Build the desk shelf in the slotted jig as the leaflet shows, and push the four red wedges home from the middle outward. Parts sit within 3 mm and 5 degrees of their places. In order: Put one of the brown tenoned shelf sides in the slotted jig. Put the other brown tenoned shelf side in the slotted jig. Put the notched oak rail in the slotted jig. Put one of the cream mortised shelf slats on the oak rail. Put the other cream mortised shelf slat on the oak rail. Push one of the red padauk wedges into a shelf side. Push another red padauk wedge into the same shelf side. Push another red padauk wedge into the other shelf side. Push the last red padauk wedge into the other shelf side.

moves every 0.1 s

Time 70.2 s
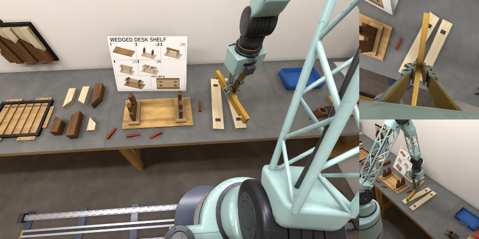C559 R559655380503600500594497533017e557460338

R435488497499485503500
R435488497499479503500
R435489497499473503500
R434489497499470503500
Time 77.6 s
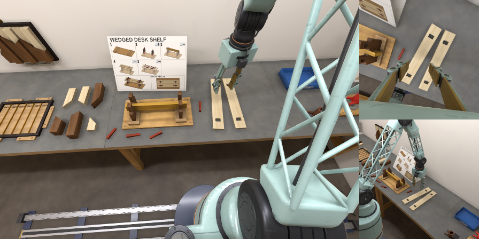C559 R559658392497600499596503527074e556465345

R559521510501521497500
R549528508500515497500
R536533506500510497500
R520535503
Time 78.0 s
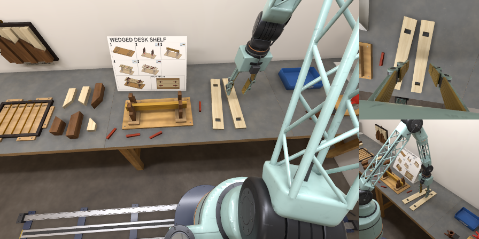C559 R577670395498600499600503508074e571474354

R509532501501502497500
R502525500
R500518499
R500509499
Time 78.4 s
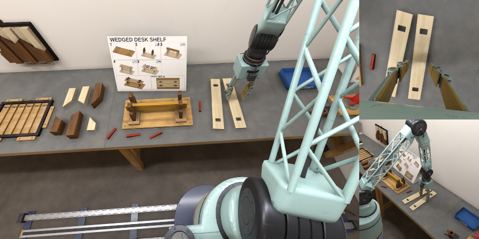C559 R578680395499600499600501507074e573482362

R500504500
hold
R500500500
R500501500
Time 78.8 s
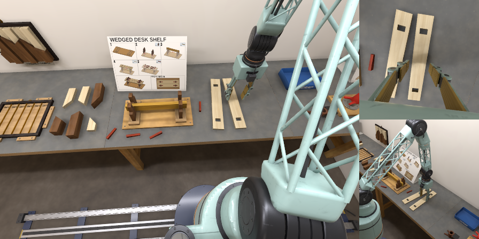C559 R578680395500600500600500507074e572482363

R500506500
R500512500
R500515500
R500515500
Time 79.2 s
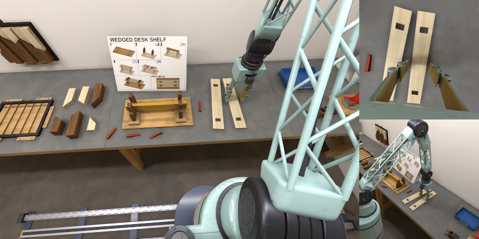C559 R578685395500600500600500507074e573486366

R500513500
R500510500
hold
R500502500
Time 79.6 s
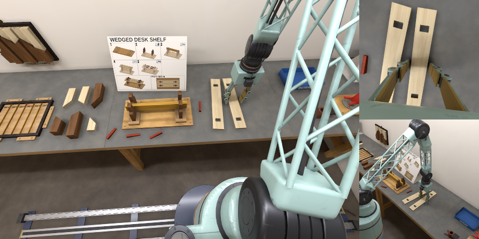C559 R578689395500600500600500507074e573489369

hold
R500500500500500500473
hold
hold
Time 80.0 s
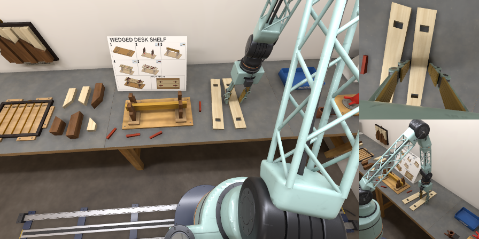C559 R578689395500600500600500507063e573489369

hold
hold
hold
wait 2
R500487500
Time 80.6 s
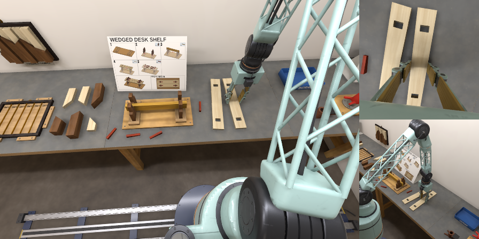C559 R578689395500600500600500507057e573489369

R500471500
R499454499
R498446500
R493447499500501500500
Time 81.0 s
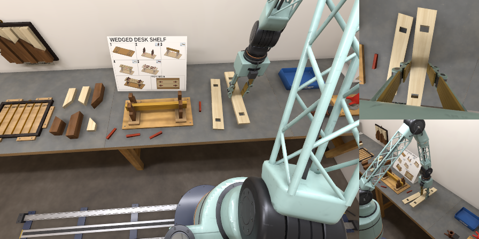C559 R578675395500600500600500507057e571476356

R486453498500503500500
R469464497499508500500
R454471496499514500500
R442481495499519500500
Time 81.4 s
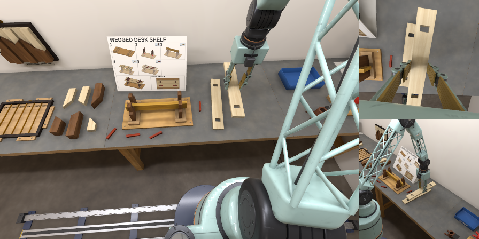C559 R566656394501600501600499495057e560464343

R438488493499523501500
R436493493500526502500
R436494493500528503500
R437495493500529503500
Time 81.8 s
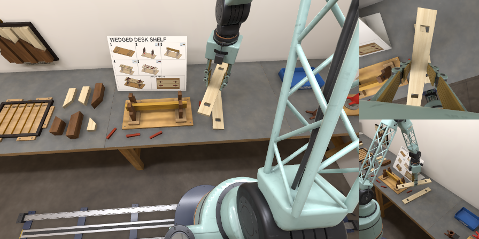C559 R543652391503600501593497463057e543461338

R438496493499530503500
R438496493499530504500
R439495493500530503500
R438495494500530503500
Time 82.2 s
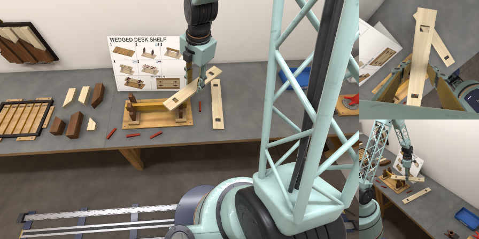C559 R514650388503600500564499423057e527461335

R436495494500529503500
R437496493500527503500
R439497493500525503500
R445499494500521503500
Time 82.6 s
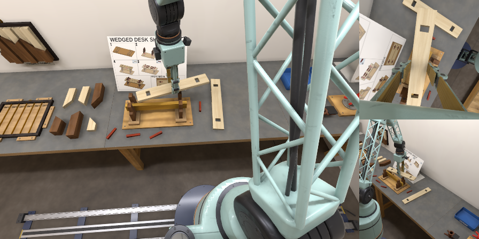C559 R492648385503600501532500405057e513461331

R450502495499516503500
R459505495499512503500
R468508497500508503500
R480511498500504503500
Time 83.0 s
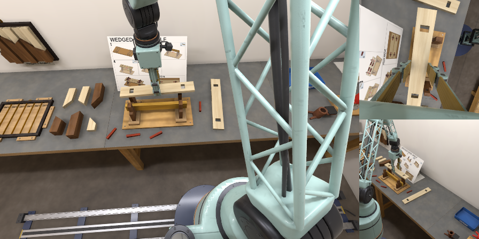C559 R471649383502600500509500400057e502464330

R490513499500502502500
R497509501
R500503501
hold
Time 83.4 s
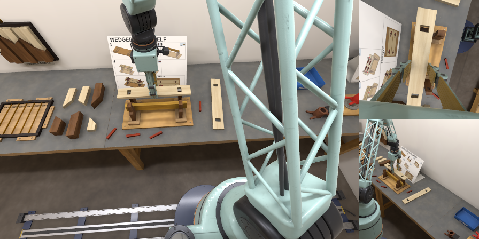C559 R468653383500600500507500400057e500467332

hold
hold
R501500500
R501501500
R501502500500501500500
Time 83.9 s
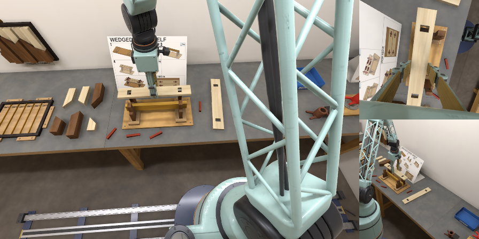C559 R469653383500600500507500400057e500467332

R501503500
R500503500
R500503500
R500504499
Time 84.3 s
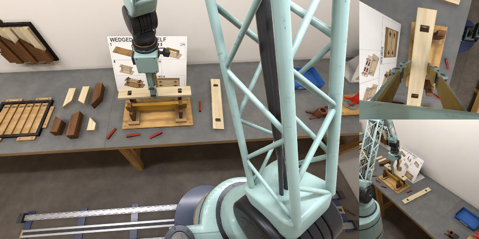C559 R469655383500600500506500400057e500468333

R500505500
R500505500
R500506500
R500507500
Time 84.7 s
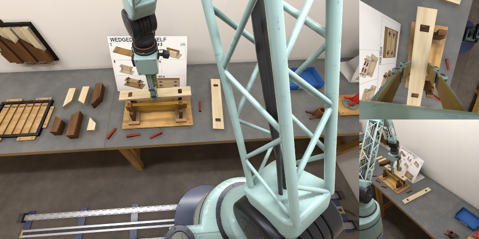C559 R469657383501600500507500400057e498469334

R501506500
R500505499
R500505500
R500505500500500500500
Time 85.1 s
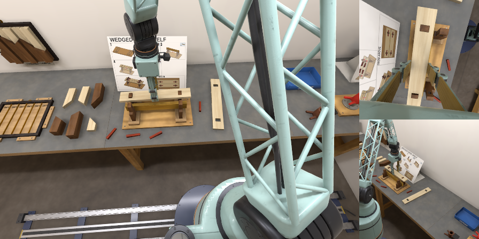C559 R469660383500600500507500400057e498470336

R500505500
R500505500
R500505500
R500505500
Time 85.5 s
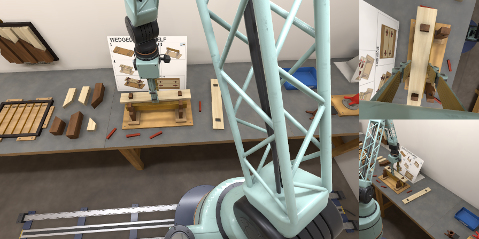C559 R469662383500600500507500400057e497472338

R500505500
R500505500
R500505500
R500505500
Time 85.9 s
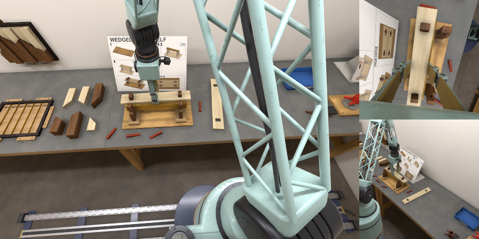C559 R469665383500600500507500400057e496473339

hold
R501501500
hold
hold
R500501500500500499513
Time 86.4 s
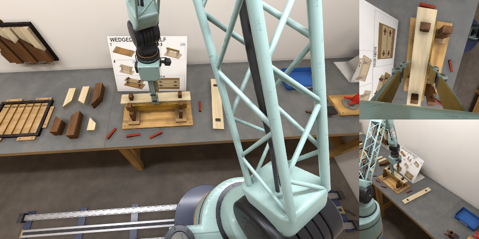C559 R469665383499600500507500400057e496474340

hold
hold
hold
hold
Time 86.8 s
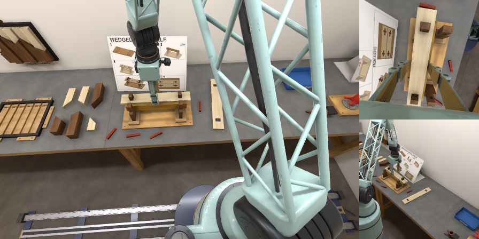C559 R469666383499600500507500400070e496474340

hold
hold
hold
R500487500
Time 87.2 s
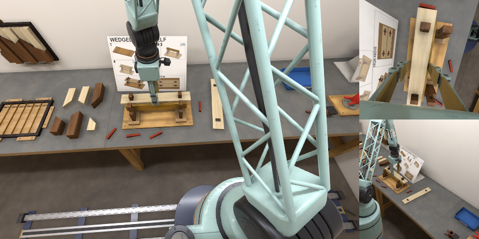C559 R469666383500600500507500400070e496474340

R502473500500500500503
R510465500500497500500
R521469503500493500500
R538479506499486500500
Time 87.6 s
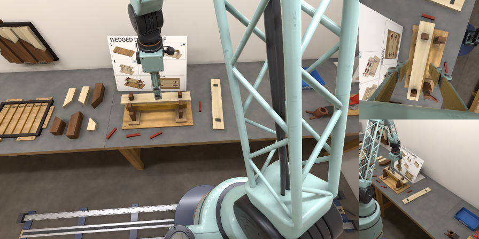C559 R475652384499600501514501401073e503466333

R552488506499480499500
R559499507499474499500
R559505507500470499500
R558508507500468498500
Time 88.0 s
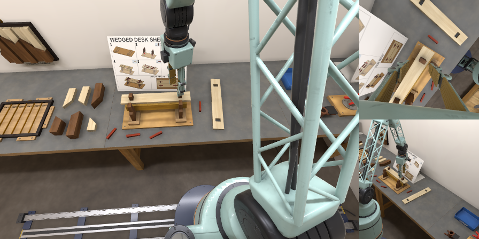C559 R499652386498600500551501414073e518463335

R556509507500467498500
R555509506500468498500
R555509506501469498500
R554510506501469497500
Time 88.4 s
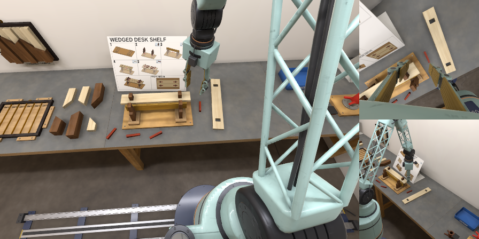C559 R521655390498600500584502446073e532463340

R556511507501469497500
R557515507500470497500
R557519506500474498500
R550525506501480498500
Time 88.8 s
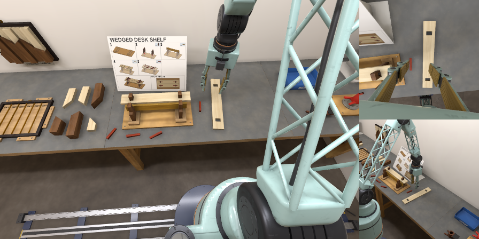C559 R545662393498600500599502484073e546467347

R539531504501487497500
R526534502501492497500
R512533501
R505528500
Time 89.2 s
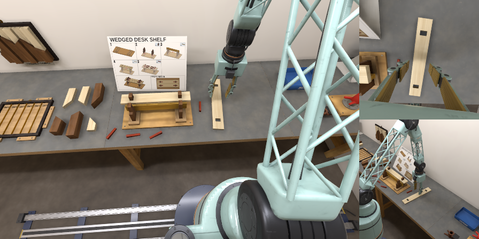C559 R554674394499600500600501494073e554476359

R500521500
R500515500
R500506499500499499500
hold
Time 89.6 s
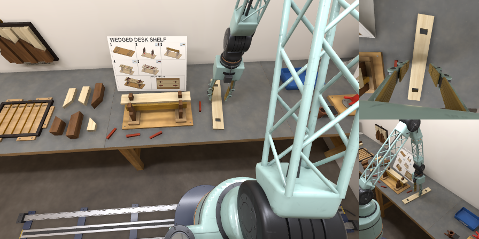C559 R554680394500600500600500495073e553481364

R500500500
hold
R500502500
R500507500
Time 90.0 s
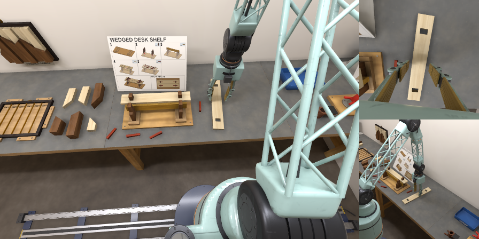C559 R554681394500600500600500495073e553482364

R500511500
R500513500
R500512500
R500510500
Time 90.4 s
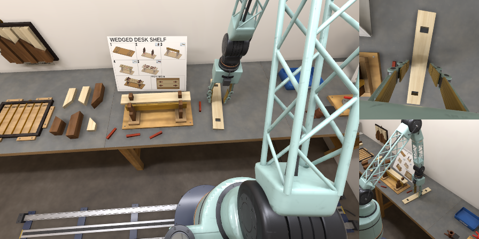C559 R554686394500600500600500495073e553486368

R500508500
hold
hold
hold
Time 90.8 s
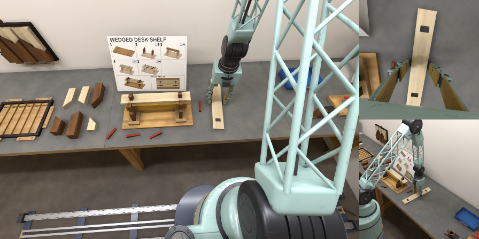C559 R554687394500600500600500495073e553487370

R500500500500500500474
hold
hold
hold
hold
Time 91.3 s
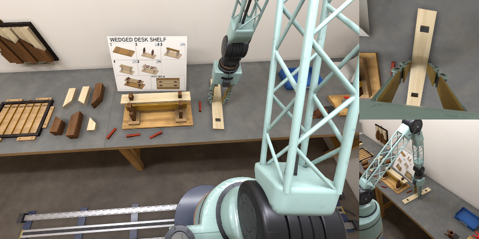C559 R554687394500600500600500495057e553487370

hold
hold
hold
R500485500
R500468500
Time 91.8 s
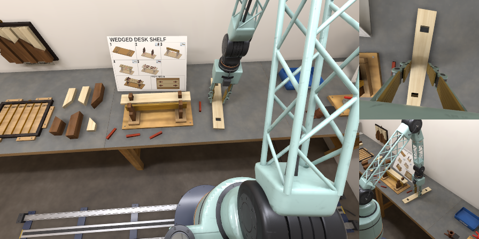C559 R554684393500600500600500495057e553486368

R500450499
R499443500
R494444499499502500500
R486450496499505500500
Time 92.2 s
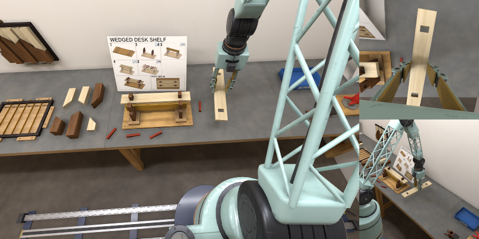C559 R552661393500600501600500493057e552469350

R469462491500511500500
R453471486500517500500
R444481483500523500500
R442489483499527501500
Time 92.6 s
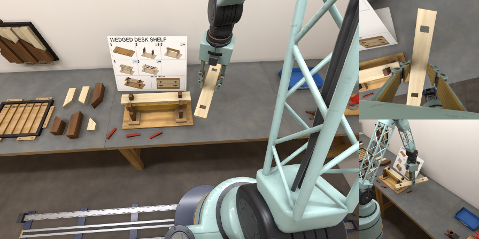C559 R533650387503600502594498465057e541460336

R444493483499529503500
R446496483499530503500
R449496483499530503500
R449497484499530503500
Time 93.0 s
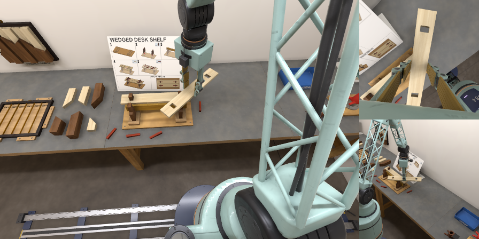C559 R511648380503600501569499428057e527458330

R449496484499530503500
R447497484499530503500
R445497483499530502500
R445498483500527502500
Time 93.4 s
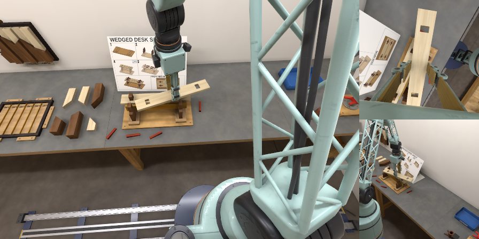C559 R492647374503600501536500407057e514458324

R448500485500522503500
R456503486499517503500
R464507489499512503500
R475511493499508503500
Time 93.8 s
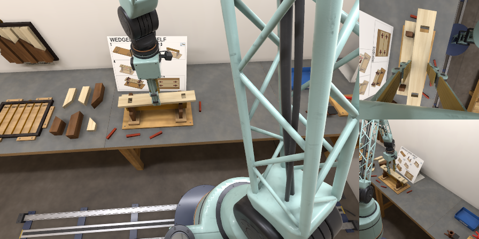C559 R472648368502600501509501400057e503459321

R487514496
R496511499
hold
hold
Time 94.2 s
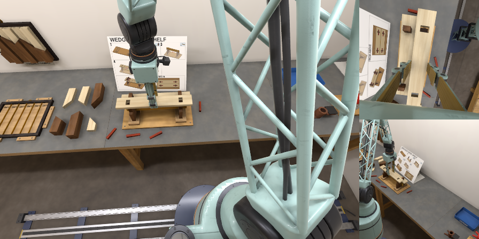C559 R470652367500600500507500400057e500462324

hold
hold
R500501500
hold
R500502500
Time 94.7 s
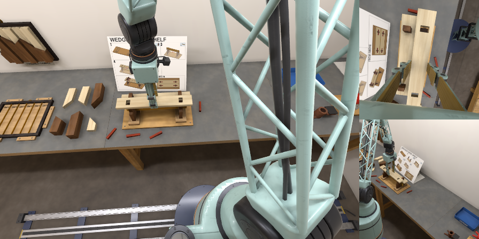C559 R470652367500600500507500400057e500462324

R500502500
R500503501
R500503500
R500504500
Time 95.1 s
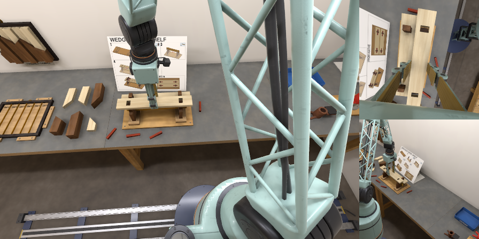C559 R470654367500600500507500400057e499463325

R500505500
R500505500
R500505500
R500505500
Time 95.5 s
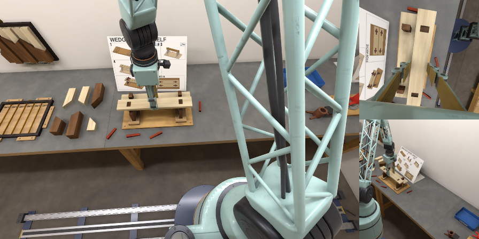C559 R470656367500600500507500400057e498464327

R500505500
R500505500
R500505500
R500506500
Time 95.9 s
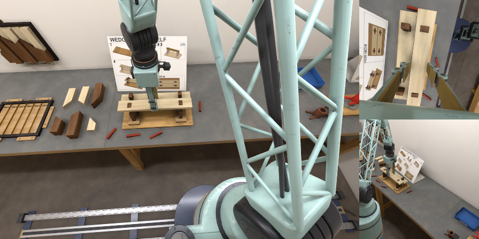C559 R470658367500600500507500400057e497466328

R500505500
R500505500
R500505500
R500506500
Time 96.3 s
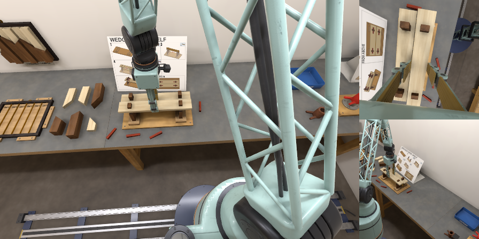C559 R470661367500600500507500400057e496467330

R500505500
R500504500
R500502500
hold
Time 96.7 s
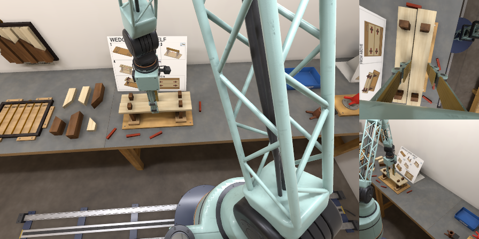C559 R470663367500600500507500400057e495469331

hold
R500500500500500500513
hold
hold
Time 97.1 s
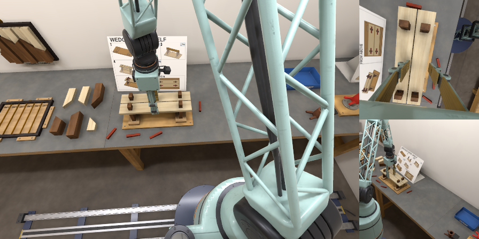C559 R470663367500600500507500400070e495469332

hold
hold
hold
R500490499
R500480500500500500460
